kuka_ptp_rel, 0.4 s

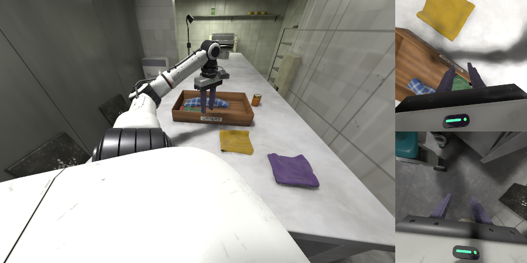R joints 112 70 -91 131 108 -100 -28, 320 -275 130, 0 0 -100, 100 0 0, 61. L joints -12 82 40 86 75 -114 -81, 327 634 122, 3 6 -100, -93 -36 -5, 40. Torso joints 402. Base. Head 72 38. Camera 97 82 443, 24 75 -62, 95 -31 0

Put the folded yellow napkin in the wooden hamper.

L: PTP_REL {A1 -0.33, A2 1.59, A3 -4.54, A4 5.61, A5 5.98, A6 3.00, A7 -6.67}
L: GRIP(44.2)
